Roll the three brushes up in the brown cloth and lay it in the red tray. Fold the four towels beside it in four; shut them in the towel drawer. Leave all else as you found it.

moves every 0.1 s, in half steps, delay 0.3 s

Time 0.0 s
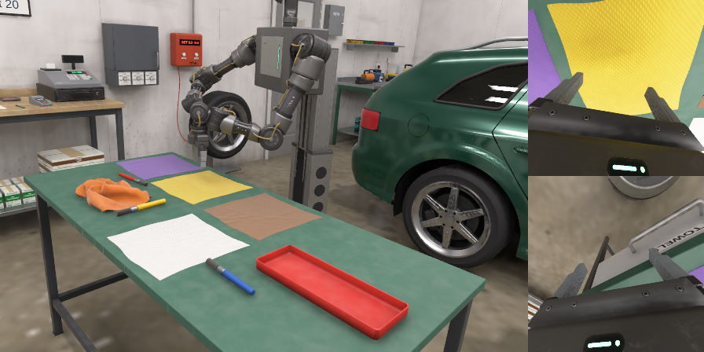C519 R425651756500600500541500409110e418558812 L436629665500600500541500409110e511597665

hold
R500492500
R500480500
R500456500
R500428500e466444495
R495408495500494500500e449410482
R490398490500488500500e443388471
R481402479500482500500e448384458
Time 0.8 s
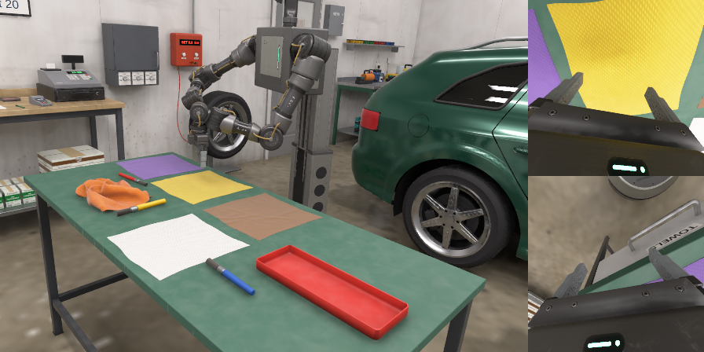C519 R426643756500600500541500409110e415554812 L436629666500600500541500409110e511597665

R471412469502478500500e455390452
R467430468502480500500e469414460
R472454475502486498500e483446471
R484476485500492498500e492468483
hold
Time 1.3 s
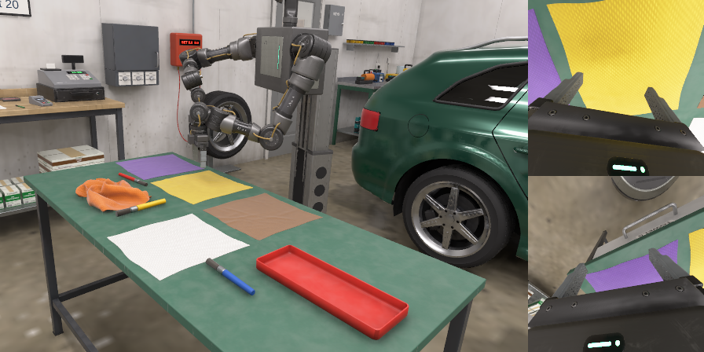C519 R421623751499600500552500415110e405533806 L436629665500600500541500409110e511597665

hold
hold
R500500500
hold
B500500504
B500500511
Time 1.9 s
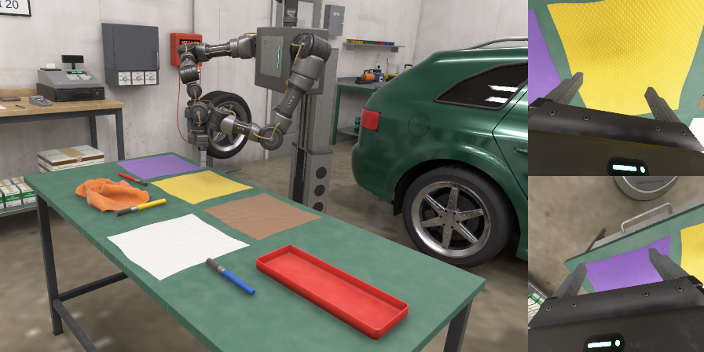C519 R418618749500600500556500417110e403524802 L436629665500600500541500409110e511596665

B500500519
B500500527
L502500498 B500500534
R501500496 L502500498 B500500540
B500500547
L502500498 B500500553
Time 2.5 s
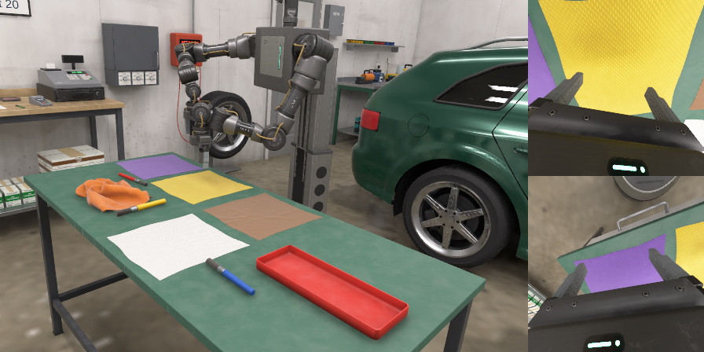C519 R418618743500600500560499420110e400524795 L440629661500600500546500411110e514596663

B500500559
B500500564
B500500569
B500500573
B500500577
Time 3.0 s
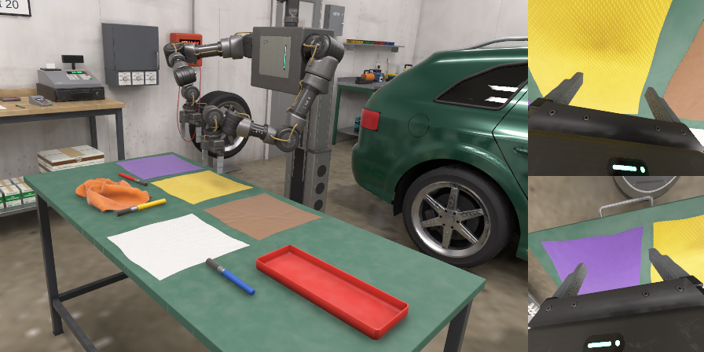C519 R418618721500600500574500432110e391525769 L455629644500600500561500420110e527596660

B500500580
L502500500 B500500582
B500500585
B500500587
R502498498 B500500587
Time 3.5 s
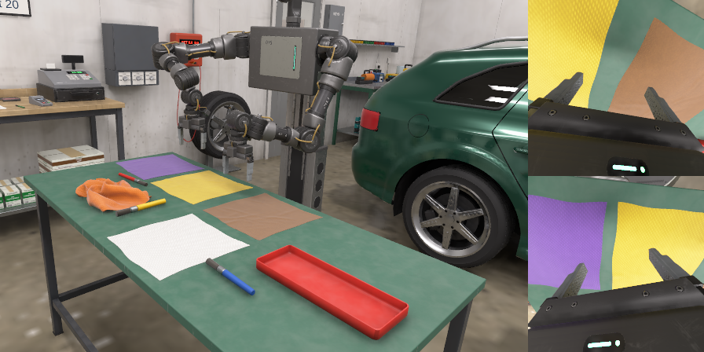C519 R426618689500600500589500455110e387525728 L482629625500600500580500440110e548596660

B500500586
B500500586
L500498502 B500500586
R500500502 B500500583
B500500580
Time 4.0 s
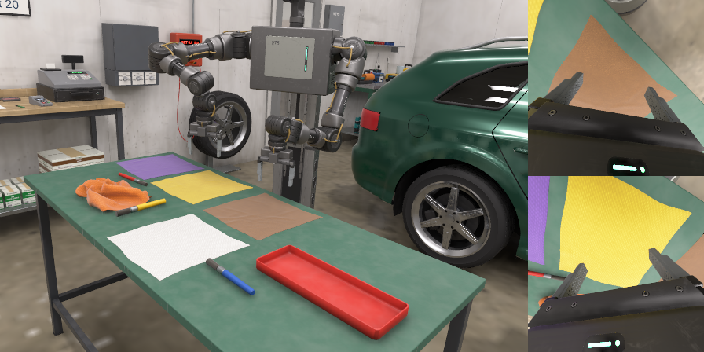C519 R446618657500600500599500484110e396524682 L519629613500600500595500467110e570597667

B500500576
B500500573
B500500567
B500500562
R498500500 L498500500 B500500557
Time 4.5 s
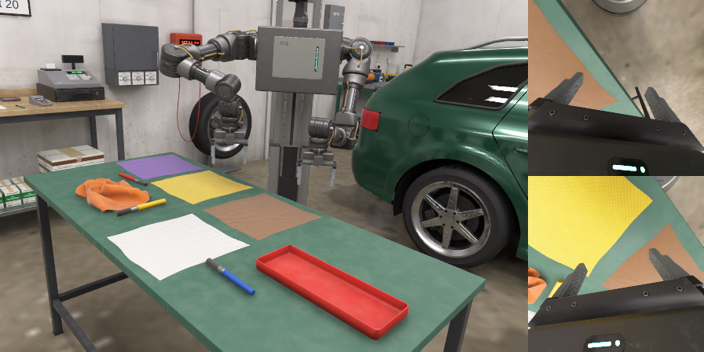C519 R473618633500600500599500515110e418524642 L556629613500600500600500497110e589597680

B500500552
R498500500 B500500545
B500500538
L498498500 B500500531
B500500524
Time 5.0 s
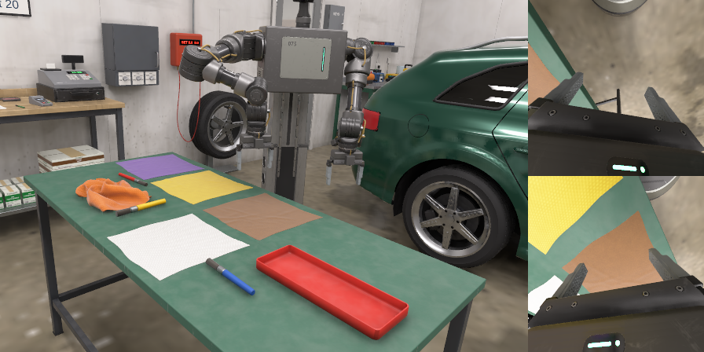C519 R499618620500600500593500538110e446525615 L584629621500600500598500521110e601597695

R498500500 B500500517
R496500501 L498500498 B500500509
B502500503
B509500500
R500500500 B520500499
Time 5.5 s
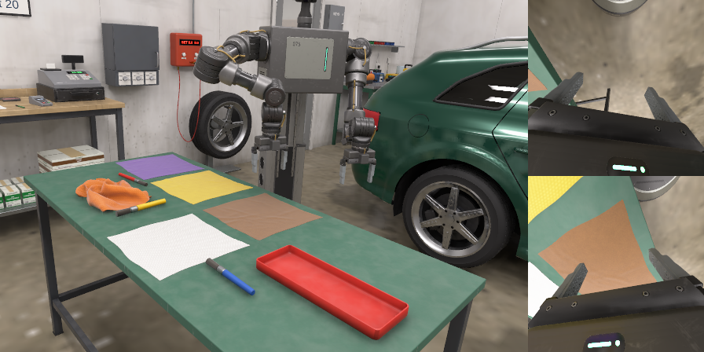C519 R510618617500600500589500546110e455525608 L594629626500600500595500530110e604596700

B531500499
B541500500
B550500500
B558500500
B563500500
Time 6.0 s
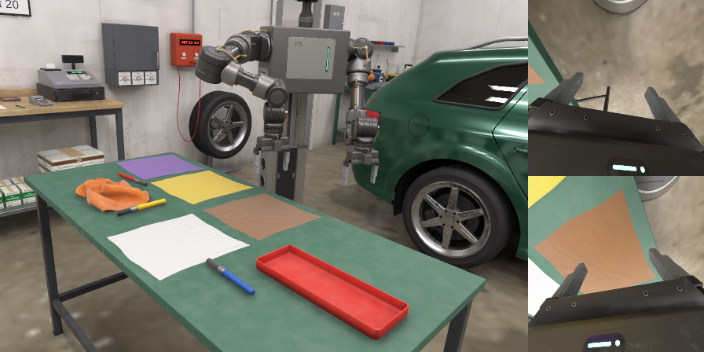C519 R512618611501600500588500547110e457525601 L597628620500600499595500531110e606596693

B567500500
B569500500
B569500500
B568500501
B563500501
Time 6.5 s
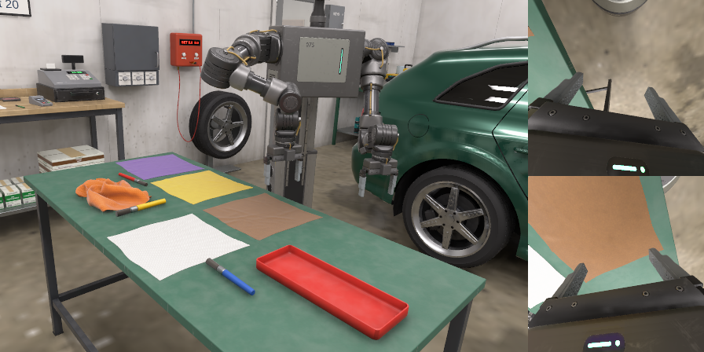C519 R521618581500600500588500547110e467525572 L606629590500600500595500531110e615596664

B558500500
B551500500
B542500500
B532500500
B521500500
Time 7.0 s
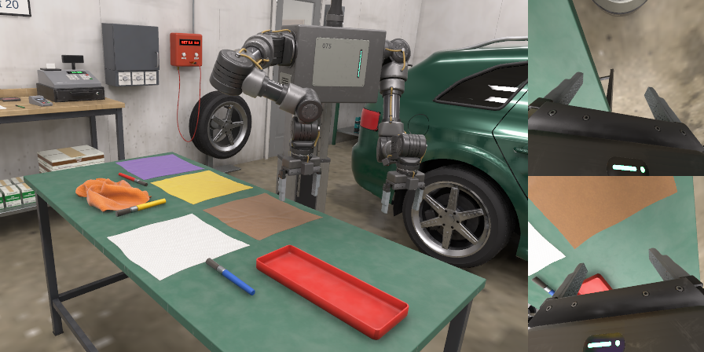C519 R532618548500600500588500547110e477525539 L617629557500600500595500531110e626596631

hold
B502500497
B499500489
B500500480
B500500470
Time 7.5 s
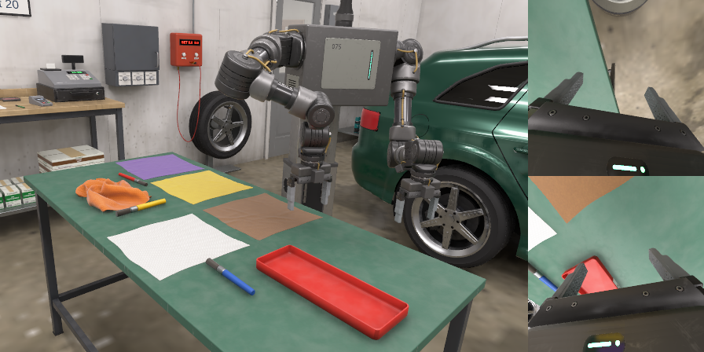C519 R537619533500600501588500547110e482525525 L622629542500600500595500531110e631596617

B500500462
R498500498 L498500498 B500500453
R497498503 B500500447
B500500440
L498500500 B500500433
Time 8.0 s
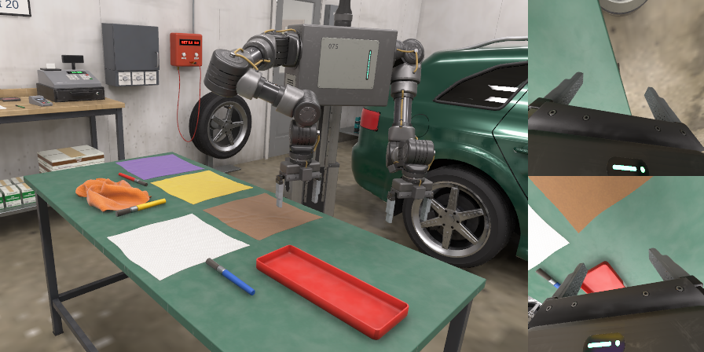C519 R525618537500600500593500538110e468525535 L611629538500600500598500521110e626596609

B500500428
B500500424
R498500502 B500500420
B500500417
B500500417
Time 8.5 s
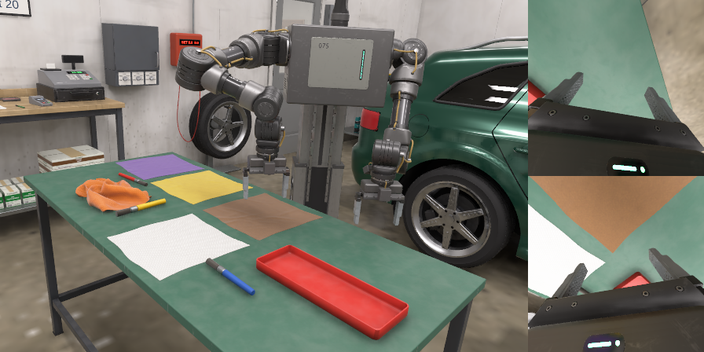C519 R499618550500600500599500515110e442524563 L582629530500600500600500497110e614596595

B500500416
B500500416
B500500417
B500500422
B500500424
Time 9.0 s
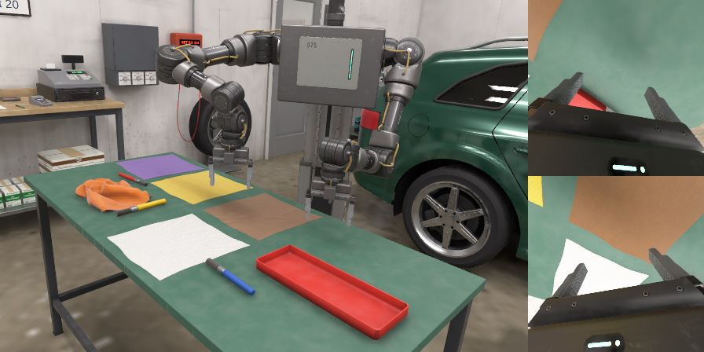C519 R471618575500600500599500484110e421525604 L545629530500600500595500467110e594596583

B500500428
B500500434
B500500440
B500500448
R502500498 B500500456
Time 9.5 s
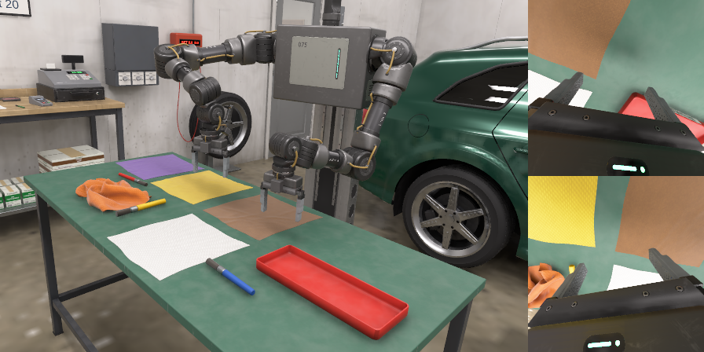C519 R455618601500600500592500460110e414525638 L515629540500600500583500445110e578596578

L502500498 B500500464
B500500472
L502500498 B500500481
B500500490
R502498498 L504500499
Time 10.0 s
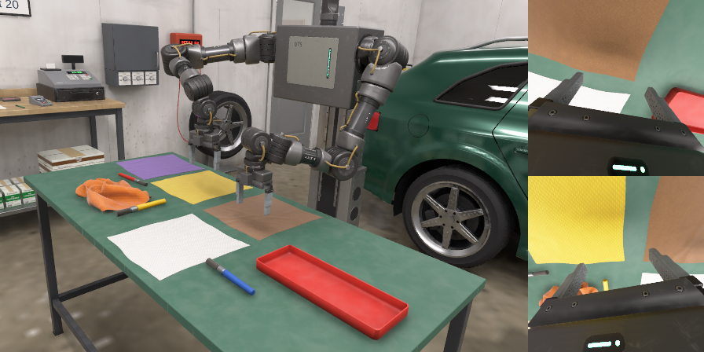C519 R448618622500600500583499444110e414525665 L495629551500600500572500430110e565596577

hold
hold
hold
hold
hold
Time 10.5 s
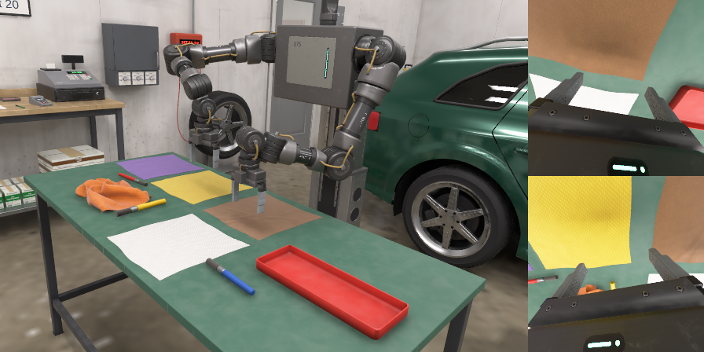C519 R447618626500600500580500441110e415524671 L492629553500600500569500428110e562596577

L498500498498502500500
L488498490495506503500
L468496476485514505500
L445490463475526509500
L420486450466538513500
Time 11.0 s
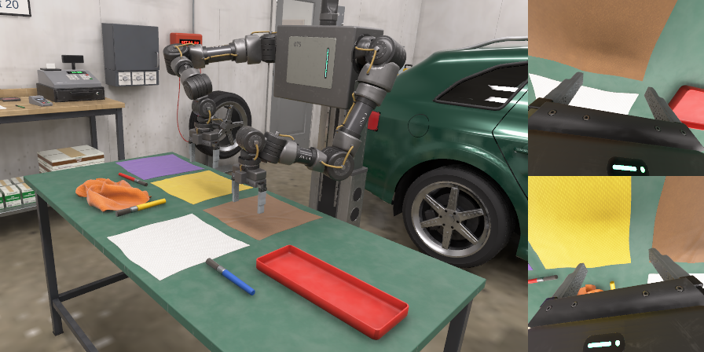C519 R447618626500600500581500441110e415524670 L492629553500600500569500427110e562596577

L399478442459550517500
L385474439453560518500
L372470440448570517500
L371472444450578515500e459440413
L379478450453586510500e459426406
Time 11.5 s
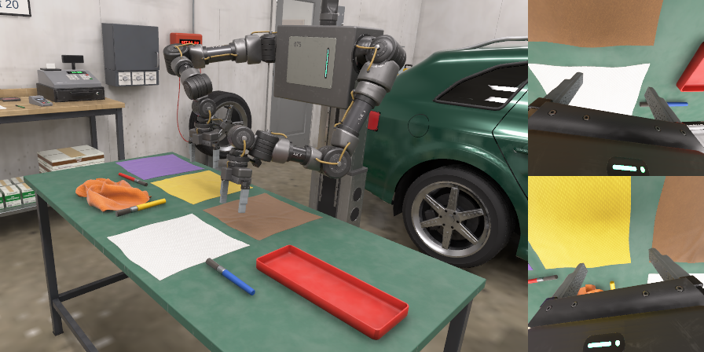C519 R447618626500600500581500441110e415524670 L477627544489597480550488414110e557592568

L402490452460588503500e463416404
L433502447468586493500e468410407
L470512435477580480500e472404410
L509516418485572470500e478396415
L548512400494560464500e483390420
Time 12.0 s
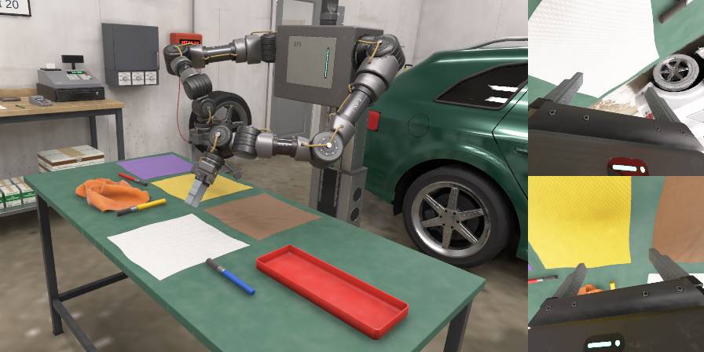C519 R447618626500600500581500441110e415524670 L448621531459582460493453412110e547577547

L579500385502546461500e490386424
L603486380507532458500e495394438
L616468385512518459500e497398447
L619454397515506464500e501408457
L612446410516498470500e505416464
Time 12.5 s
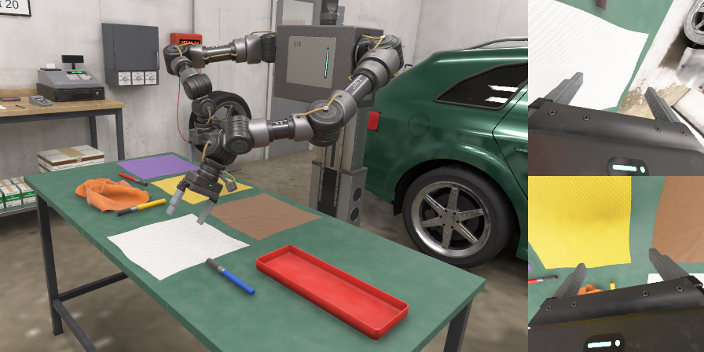C519 R447618626500600500581500441110e415524670 L451624510459588474438453437110e542552527

L597446428515494476500e503432475
L578452446512492481500e505446485
L556462465508494488500e503462487
L531480483505496493500e497480495
L513492493
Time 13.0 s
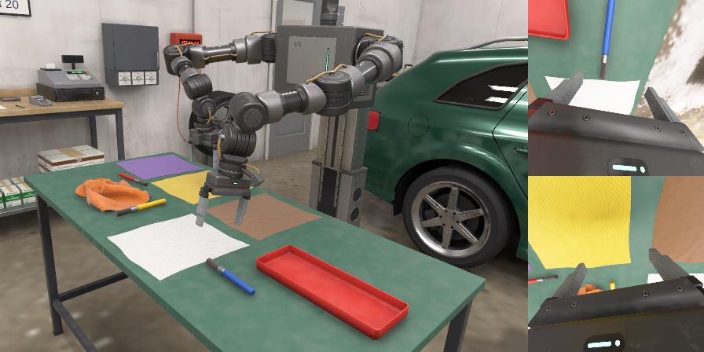C519 R447618626500600500581500441110e415525670 L477614486484598487425479438110e543531517

hold
L498498500
hold
hold
hold
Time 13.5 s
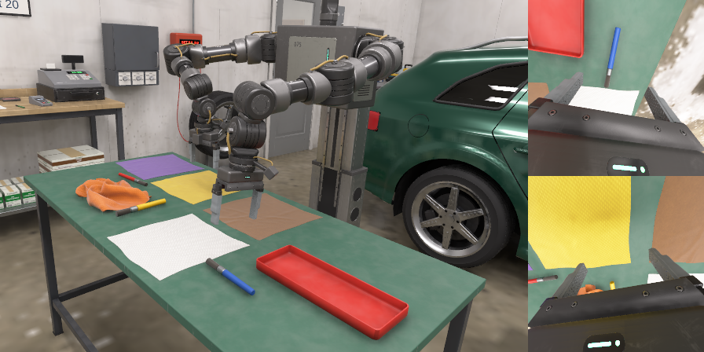C519 R447618625500600500581500441110e415524670 L485609481490599491426486434110e544526515

R495500503500498500500 L500500500500500500460
R487498505500494500495 L500500500500500500460
R476496511500486500500 L500500502500500500460
R463494516500478500490 L500500502500500500460
R448492524500470500500 L500500500500500500460
R436492528500466500494 L500500500500500500474
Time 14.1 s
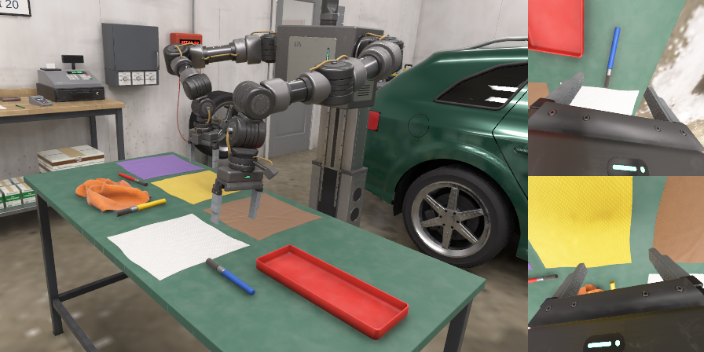C519 R446618626500600500581500442110e414524671 L485609481490599491426486434100e543526515

R429492532500462500500
R429492532500462500495
R429490532500460500500
R431490531500460500494e498478539
R429490530500460502500
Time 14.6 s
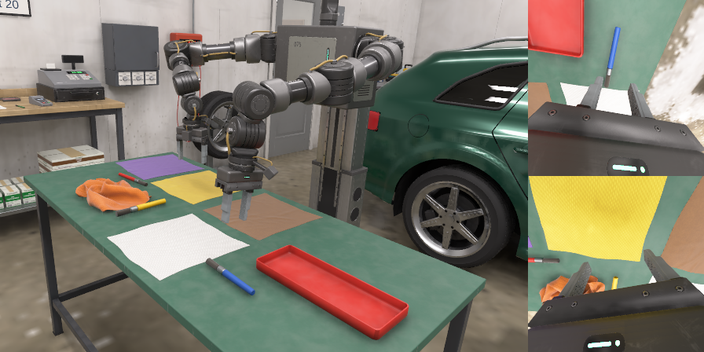C519 R431616632501600500594499467089e413520685 L485609481490599491426486434045e544526515

R429490530498462502495
R429490532500462500500
R429490532500460500494
R429490530500460500500
R429490530500460502494
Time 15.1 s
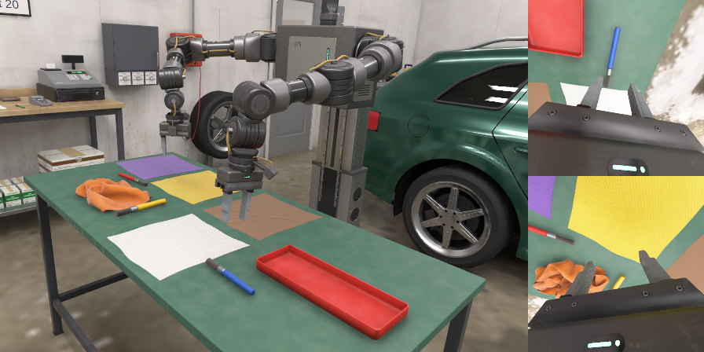C519 R414614640500600500600500499078e413516694 L485609481490599491426486434045e544526515

R429490530500462502500
R429490532500460502495e500484508
R431490531500460500500e501486506
R429490532500460500494e500482498
R431492531500462500500e497490495
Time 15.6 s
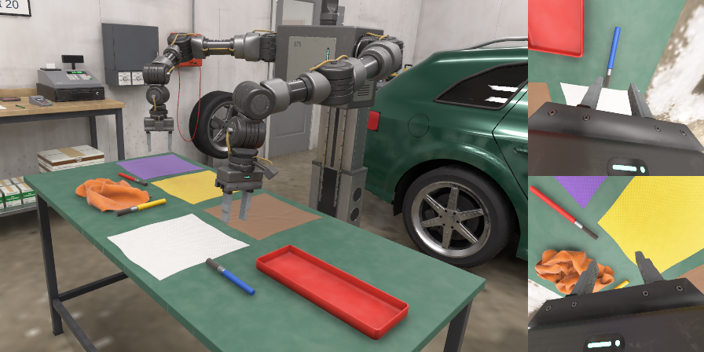C519 R397612647500600500595500531061e413513698 L485609481490599491426486434045e544526515

R431490529500462502495e498494492
R431490529500462502500e497492486
R431490529500462500496
R440492525500466500500
R451492519500472502500
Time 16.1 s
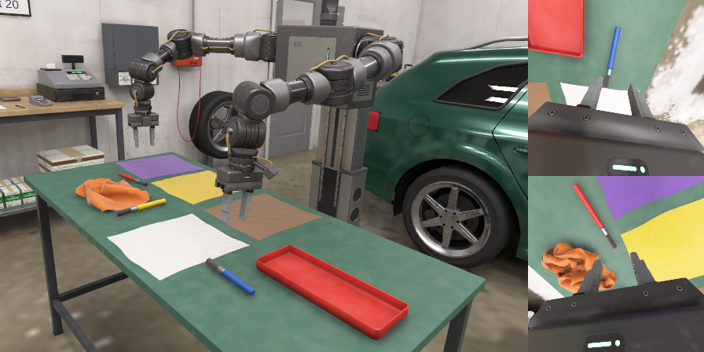C519 R380609655500600500580500560050e413510697 L485609481490599490426486434045e543526515

R467496515500480502500
R478496511500488502500
hold
R496500501500498500500
hold
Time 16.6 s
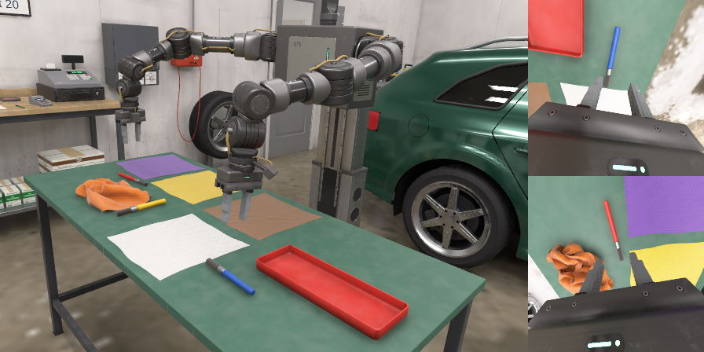C519 R368608660500600500564500577046e412510693 L485609481490599491426486434045e544526515

hold
hold
R502502500 L500502500
R502514502e501520506 L500514500e498514500
R502530502e501538506 L500532500e500532500
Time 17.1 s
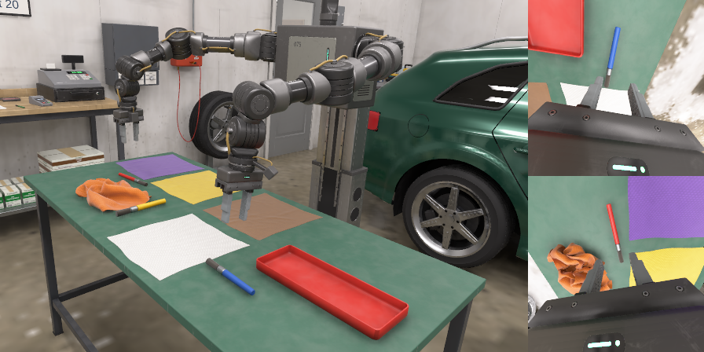C519 R367608660500600500562500578046e412510692 L485609481490599491426486434045e544526515

R500548502e501550504 L500548500e500548500
R498558498e500554498 L500558500e498554502
R500556498e500552498 L500556500e498552502
R500552500e500550500 L500552500e498550502
R500544500e500546502 L502544500e500546500
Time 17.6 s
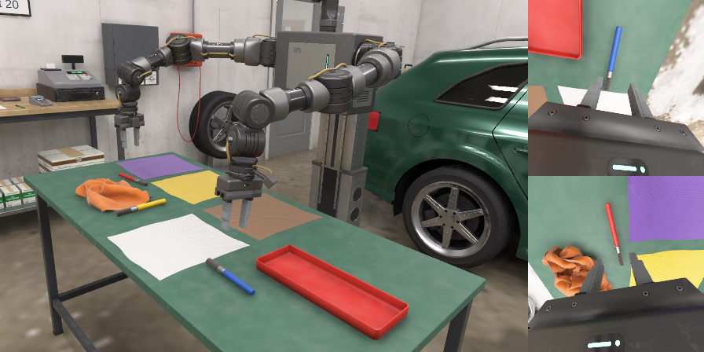C519 R367615661500600500562500578046e412516692 L485616481490599490426486434045e543531515

R500542502e500542502 L502542500e500544500
R500542500e500544502 L500542500e500544500
R502544500e500544502 L500544500e500544500
R500536500e500538502 L500536500e502538498
R500520500e501524504 L500520500e503526495
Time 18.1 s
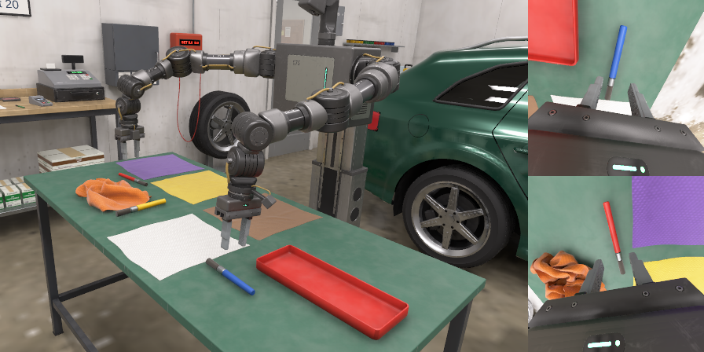C519 R367628660500600500562500578046e412530692 L485629481490599491426486434045e543545516

R500506500
hold
L502500500
hold
hold
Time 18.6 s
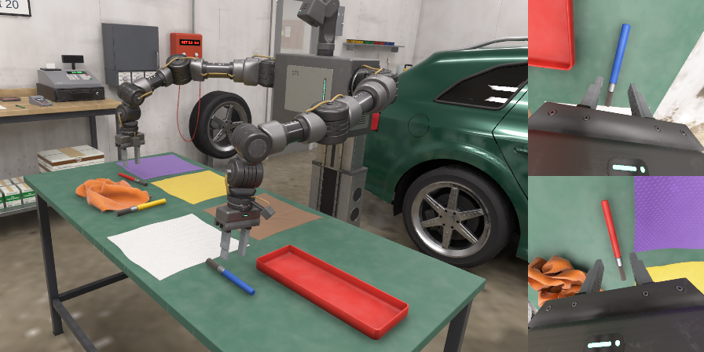C519 R367633660500600500562500578046e412536692 L485634481490599490426486434045e544551515

R500506500500500500497 L498506500
R502512498 L498510500502500498496
R503522497 L497522503503500495500
R503532495500502500496 L495532503505498493500
R502536498500502500496 L478524494502498500497e423508570
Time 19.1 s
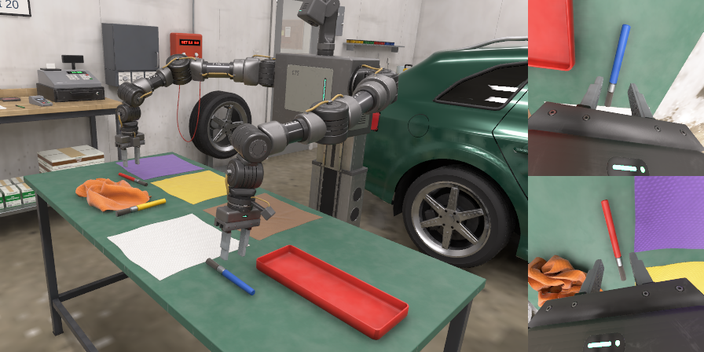C519 R367633660500600500562500578046e412536692 L485634481490599491426486434045e543551515

R501532496500502500497 L474514491498500502500e457500540
R502526500 L498520498503500495500e495494505
R503522497 L520538506508498490500e493518514
R503522497 L519534502508498490500e482538532
R500528498 L502528500e479544535
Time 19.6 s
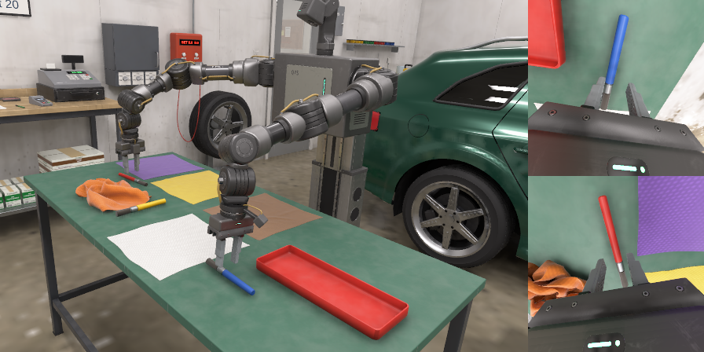C519 R367641660501600500563500578038e412540690 L481639481492599492426488434038e530552527

R498538500 L494528501e493540524
R498536502 L498530500500502500500e505520503
R502524500 L500522500e511494485
R502510500498500502500 L502512500e513484483
R502504500 Le508488490
